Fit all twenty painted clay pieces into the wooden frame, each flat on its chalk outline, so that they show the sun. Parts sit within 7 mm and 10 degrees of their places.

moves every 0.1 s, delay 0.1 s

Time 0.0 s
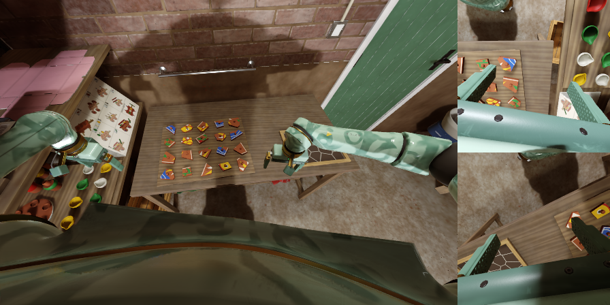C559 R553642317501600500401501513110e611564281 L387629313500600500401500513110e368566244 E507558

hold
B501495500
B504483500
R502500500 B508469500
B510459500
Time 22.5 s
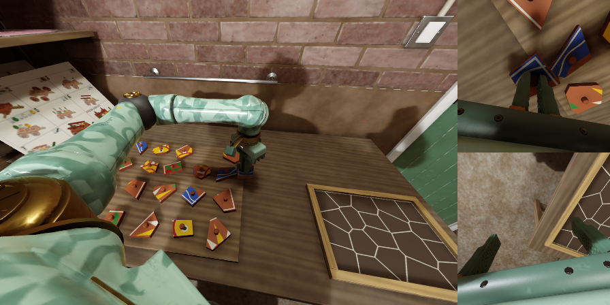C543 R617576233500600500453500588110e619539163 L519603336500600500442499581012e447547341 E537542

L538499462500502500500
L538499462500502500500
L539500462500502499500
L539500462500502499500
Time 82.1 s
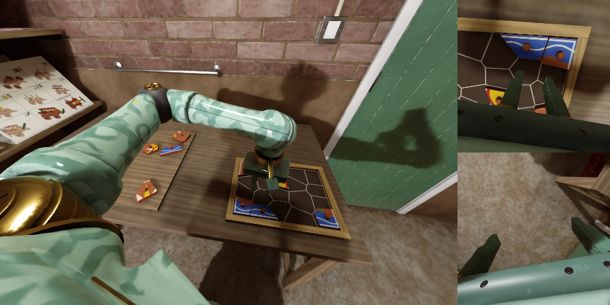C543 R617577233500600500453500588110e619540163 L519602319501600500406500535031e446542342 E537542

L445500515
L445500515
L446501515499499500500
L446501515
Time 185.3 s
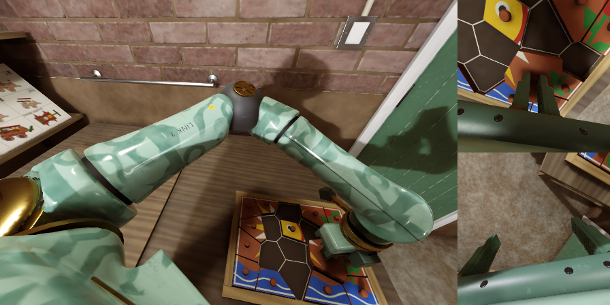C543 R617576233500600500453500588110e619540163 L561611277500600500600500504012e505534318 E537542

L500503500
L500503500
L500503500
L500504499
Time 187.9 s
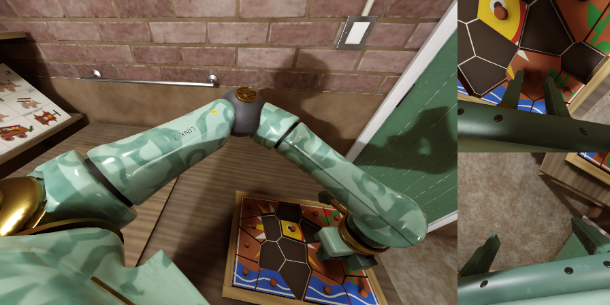C543 R617576233500600500453500588110e619540163 L561612276500600500600500505031e505534318 E537542

L481469511500498500500
L469475520500497500500
L459485526500496501500
L455494529500495501500
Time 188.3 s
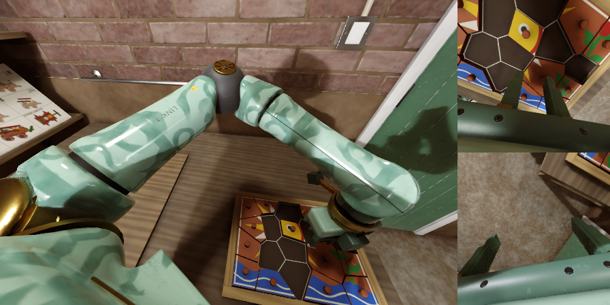C543 R617577233500600500453500588110e619540163 L549601284500600500600499509031e493526327 E537542

L454498530500495501500
L454500530500496501500
L454500530500496501500
L453501530500495500500
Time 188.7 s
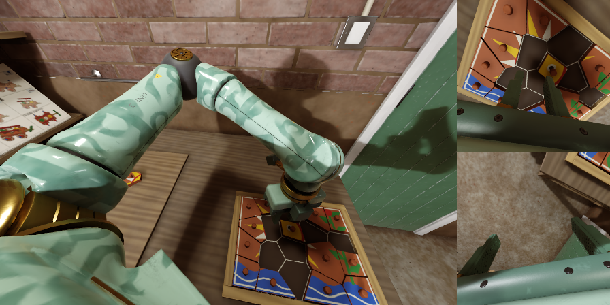C543 R617576233500600500453500588110e619540163 L530601298500600500599500516031e472525336 E537542

L453501530500495500500
L454500530500496501500
L454500530500496501500
L454501530500495501500
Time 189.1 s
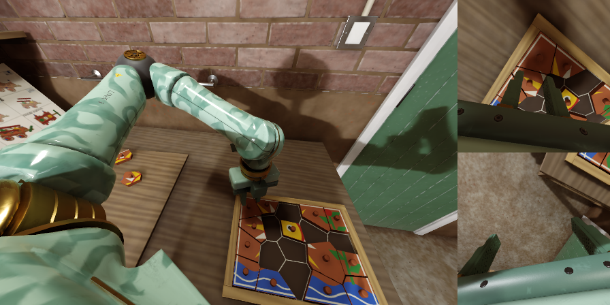C543 R617576233500600500453500588110e619540163 L511601311501600500597499523031e446527340 E537542

L453501530500495501500
L454500530500495501500
L453500529500496501500
L452501527500496501500
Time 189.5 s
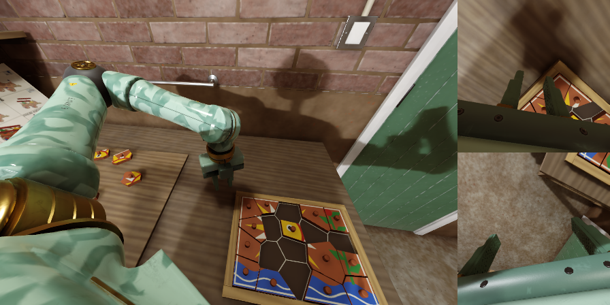C543 R617576233500600500453500588110e619540163 L491601324501600500596499529031e420532335 E537542

L451501525500495501500
L450501524501495501500
L449501522501496501500
L449501521500496501500
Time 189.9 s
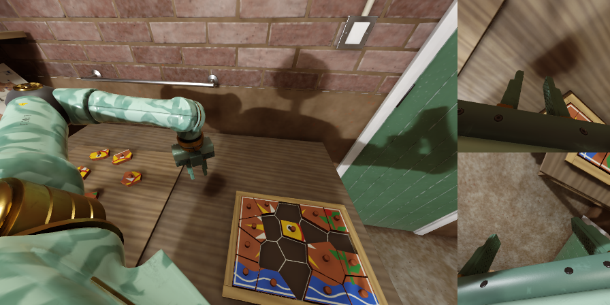C543 R617576233500600500453500588110e619540163 L470601335501600500593499536031e398539322 E537542

L449501521500495501500
L449501521500495501500
L448501521500496501500e476519466
L448500521500496500500e481520469
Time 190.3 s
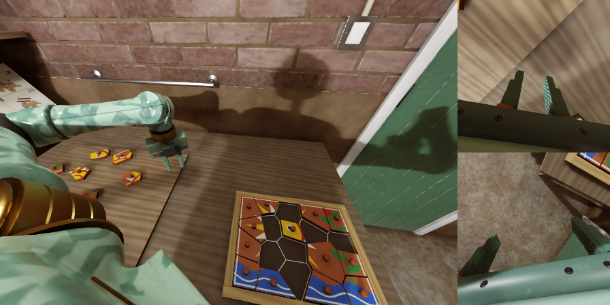C543 R617576233500600500453500588110e619540163 L449601344500600500591500542031e385547307 E537542

L449501521500495500500e486516474
L448501521501495501500e489513477
L448501521501495501500e492509482
L449501521500495501500e495508487
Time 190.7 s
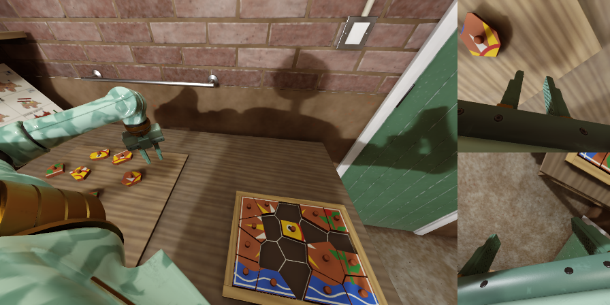C543 R617577233500600500453500588110e620540163 L427601354501600500587499549031e380553297 E537542

L448501521500496501500e497507491
L448500521500496501500e499505496
L448501521500495501500e500504498
L449501521501495501500e501501502
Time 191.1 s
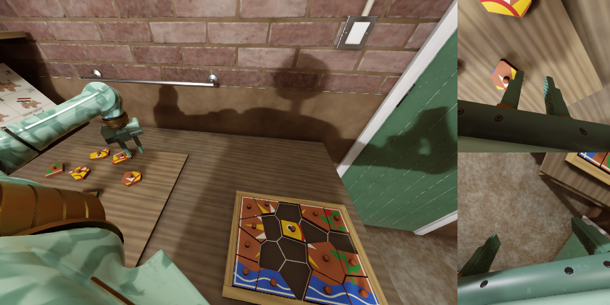C543 R617576233500600500453500588110e619540163 L406601363501600500584499554031e380555295 E537542

L450502520501496501500e503500507
L455503518500496501500
L462505515500496502500
L473507510501496502500
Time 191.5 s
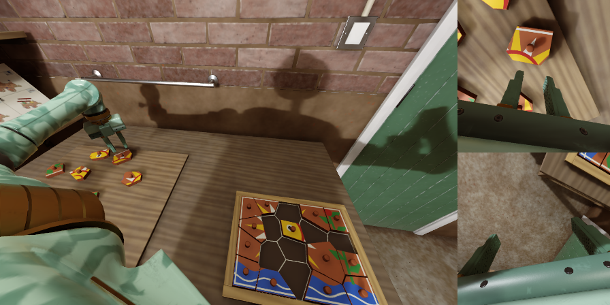C543 R617577233500600500453500588110e620540163 L387602371501600499580500559031e381555299 E537542

L484507506501497501500
hold
hold
L499500500
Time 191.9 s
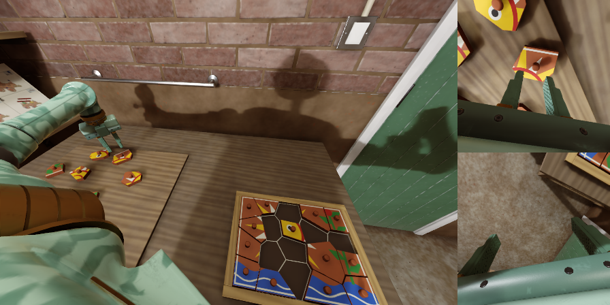C543 R617577233500600500453500588110e620540163 L383604373500600500579500561031e382554300 E537542

hold
hold
L499507502
L499515504
L499518504
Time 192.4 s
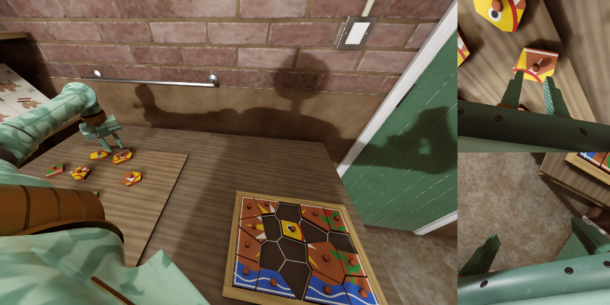C543 R617577233500600500453500588110e620540163 L383606373500600500579500561031e382554301 E537542

L500517502
L500514501e501504500
L500510500e501505500
L500506500
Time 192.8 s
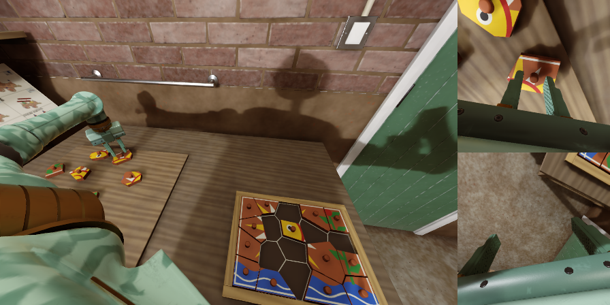C543 R617576232500600500453500588110e620540163 L383613374500600500579500561031e383555301 E537542

L500503500
hold
hold
L500500499500500500468
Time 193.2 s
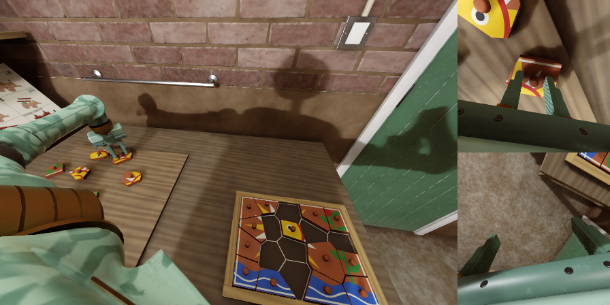C543 R617577233500600500453500588110e620540163 L383615374500600500579500561031e383555301 E537542

hold
hold
hold
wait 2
L500490500
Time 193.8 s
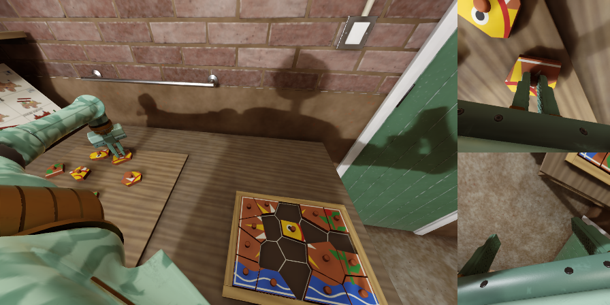C543 R617577233500600500453500588110e620540163 L383615374500600500579500561012e383555301 E537542

L503481499
L514475494500502500500
L527475489500503500500
L539482484500505500500e496503492
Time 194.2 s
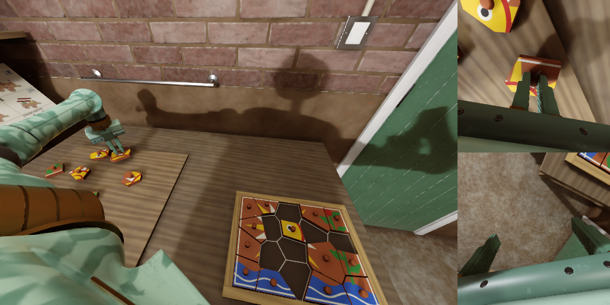C543 R617576233500600500453500588110e620540163 L386608373500600500580500561012e382555300 E537542

L548491481499507500500e497503493
L552496480499508499500e498500496
L553499480499507499500e500499500
L553499479499507499500
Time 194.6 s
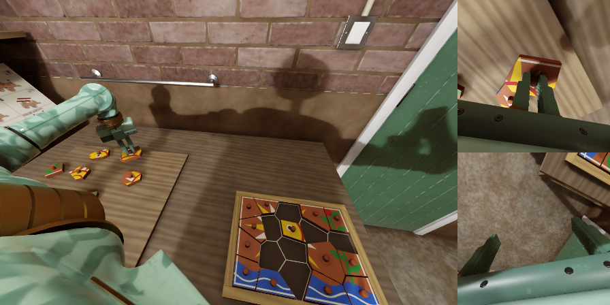C543 R617576233500600500453500588110e619540163 L407603365499600501586500552012e380555297 E537542

L553499479499508499500
L553499480500508499500
L553499480500507499500e507493515
L553500479499507499500e511491521
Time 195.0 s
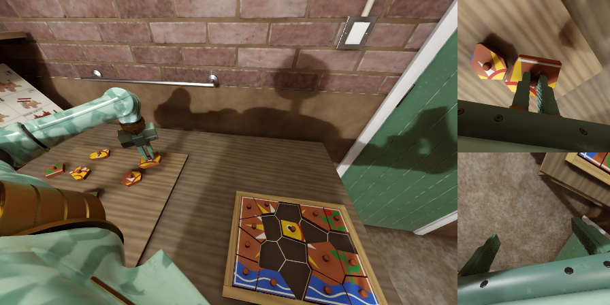C543 R617577233500600500453500588110e620540163 L430604356499600501591500542012e382552301 E537542

L553499479499508499500e514486525
L553499479499508500500e518483528
L553499480500507500500
L553499480500507499500
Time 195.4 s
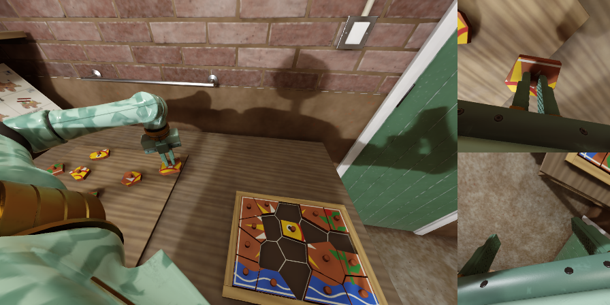C543 R617577233500600500453500588110e620540163 L452604347499600500595501532012e390544314 E537542

L552499479500508499500
L552499480500508499500
L553499480500507499500
L553499480499507499500
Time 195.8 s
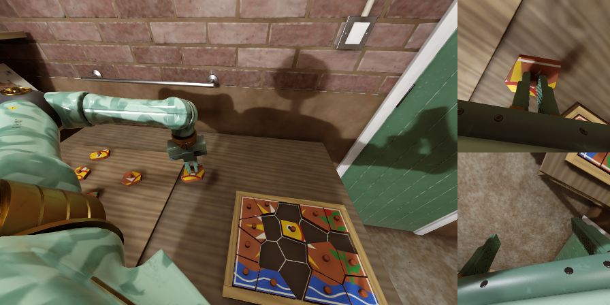C543 R617577233500600500453500588110e620540163 L475604338499600501598501521012e407535328 E537542

L553499479499507500500
L553499480500507500500
L553499480500508499500e559484517
L553499480500508499500e559486512
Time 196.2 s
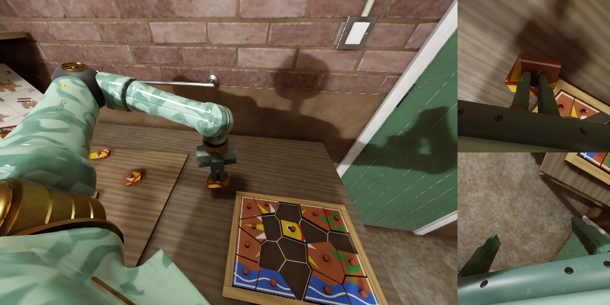C543 R617577233500600500453500588110e619540163 L497604329499600500599501510012e431528338 E537542

L552498480500507499500
L552499480500507499500
L553499480500508499500
L553500480500508499500
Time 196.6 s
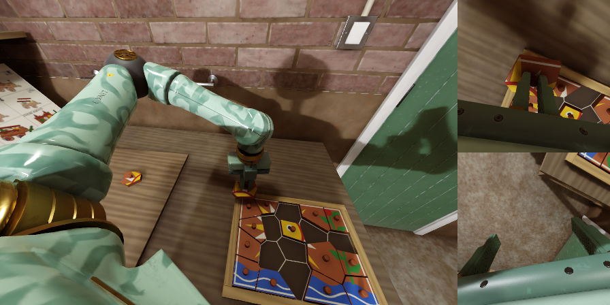C543 R617576233500600500453500588110e620540163 L519604320499600500600501499012e456525340 E537542

L552501481500507499500
L548503483500507499500
L541506485500507499500
L530510488500507499500
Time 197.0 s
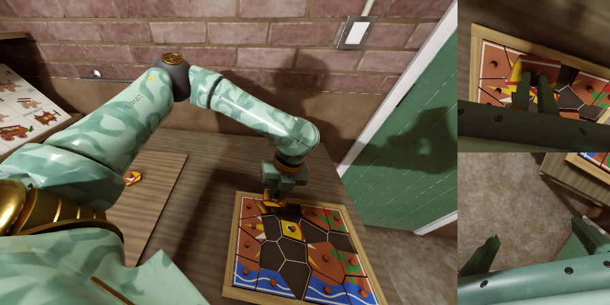C543 R617577233500600500453500588110e619540163 L540605312499600500599501487012e477528335 E537542

L521513492501508499500
L512513496500507499500
L506510498500504499500
L502506499500502500500
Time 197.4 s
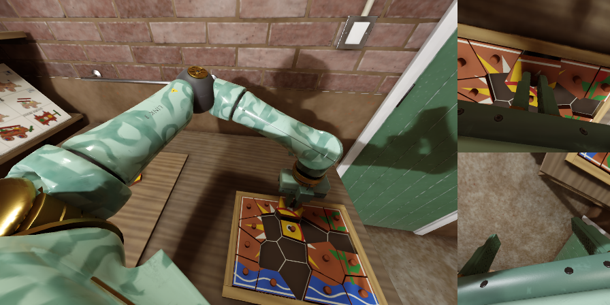C543 R617577233500600500453500588110e619540163 L548611309500600500597500478012e483533334 E537542

L500503499
L499501500
hold
hold
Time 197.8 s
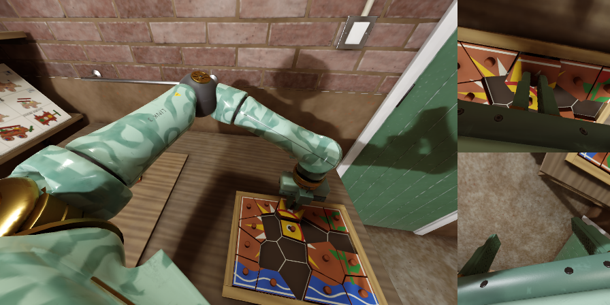C543 R617577233500600500453500588110e619540163 L549612309499600500597500476012e484534333 E537542

hold
L500500500
L500502499
L499503499
L499504500
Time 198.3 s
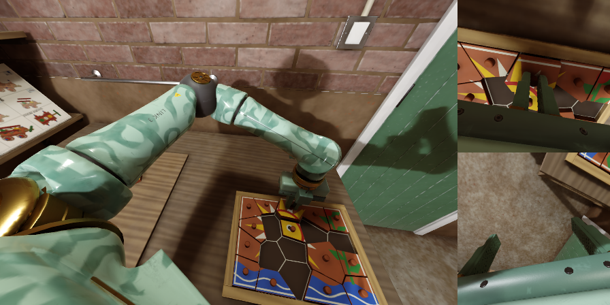C543 R617577233500600500453500588110e619540163 L549613309499600500597500476012e484535333 E537542

L499505500
L500505500
L500504500
L500504500
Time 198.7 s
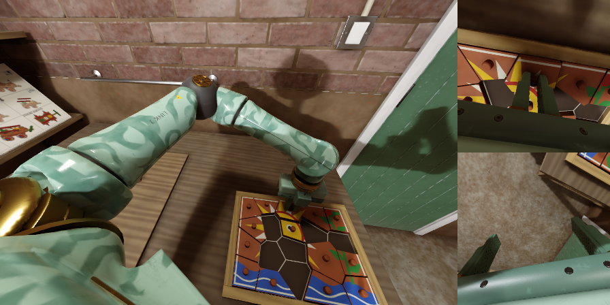C543 R617577233500600500453500588110e619540163 L549615309499600500597500476012e484536333 E537542

L500503500e502499499
L501502500
L500502500
L499502500
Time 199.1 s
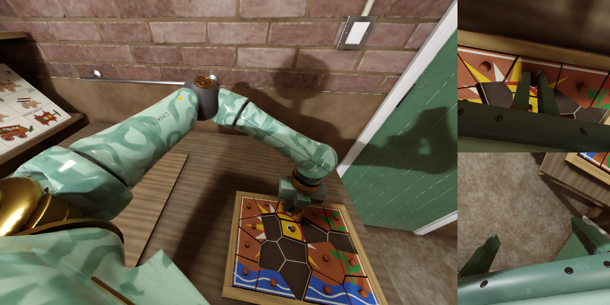C543 R617576233500600500453500588110e619540163 L549617309499600500597500476012e485536333 E537542

L500499500
hold
hold
L499499500
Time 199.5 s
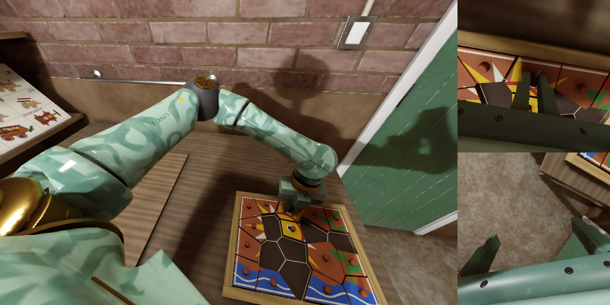C543 R617576233500600500453500588110e619540163 L549617309499600500597500476012e485536333 E537542

hold
hold
L500499500500500500520
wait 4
L499500499
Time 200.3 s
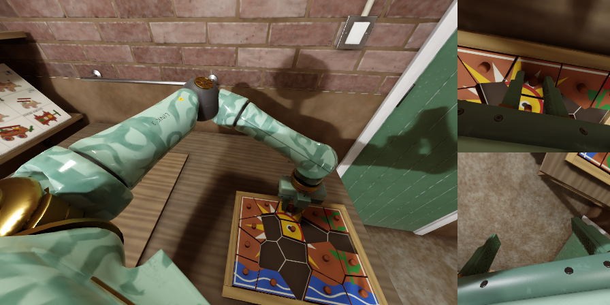C543 R617576233500600500453500588110e619540163 L549617309500600500597500476032e485536333 E537542

L499499499
L499492500
L499482500
L493472501500497500500
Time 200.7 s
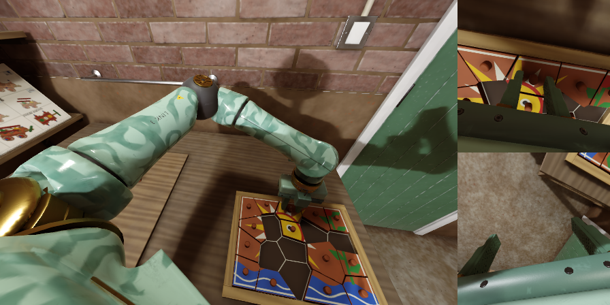C543 R617577233500600500453500588110e619540163 L549613309500600500597500476032e484534333 E537542

L485465504500492499500
L470469508500487500500
L456478512500484500500
L449489515500482500500
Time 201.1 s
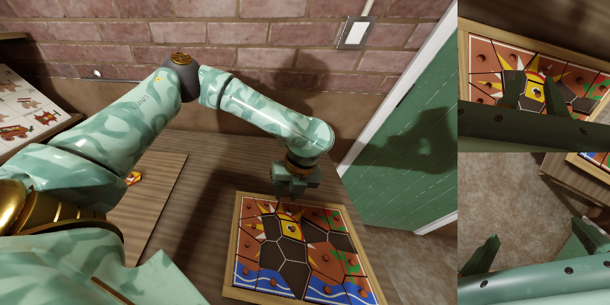C543 R617577233500600500453500588110e619540163 L537601313501600501600499493032e471524337 E537542

L446497516499481501500
L445500516499481501500e446494504
L445500516499481501500
L445500516500481501500
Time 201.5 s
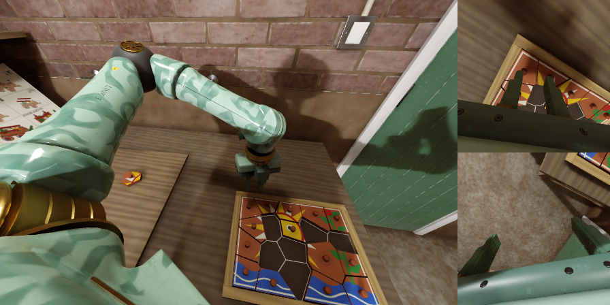C543 R617576233500600500453500588110e619540163 L514600320501600500598499521032e446522339 E537542

L445500516500481501500
L445501516500482501500
L446501516499482501500e438520484
L445501516499481501500
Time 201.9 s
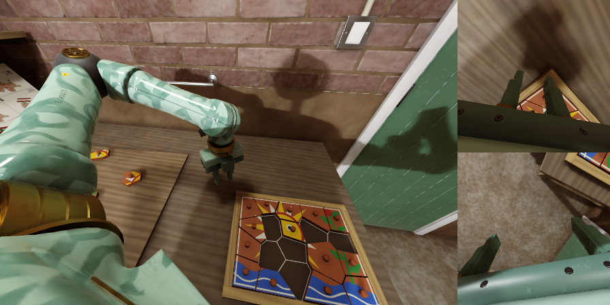C543 R617576233500600500453500588110e619540163 L491600328501600500588499547032e419527334 E537542

L445501516500481501500
L445501515500481501500
L445501515500481501500
L445501515500481501500
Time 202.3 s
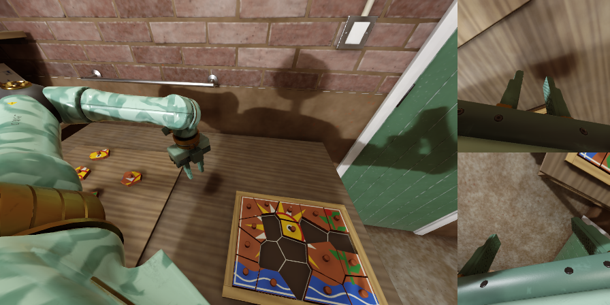C543 R617576233500600500453500588110e619540163 L467600335501600500571499570032e396540320 E537542

L445501515500482501500
L444501515500482501500
L444501515500481501500
L444501515500481501500
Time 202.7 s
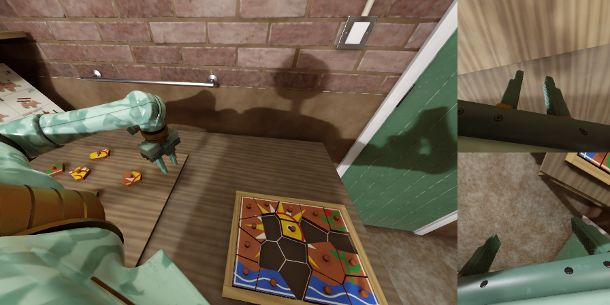C543 R617576233500600500453500588110e620540163 L444600342501600500550499587032e382552302 E537542

L444501515500481501500
L444501515500481501500e491511474
L444501515500481502500e494511479
L444501515500481501500e495508482
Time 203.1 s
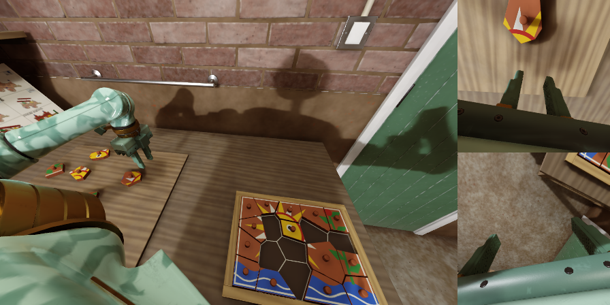C543 R617577233500600500453500588110e620540163 L421600349501600500524499597032e378558290 E537542

L444501515500481501500e497505488
L448502513500481501500e498504491
L455504512500482501500e499502495
L467506508500484501500e500501499
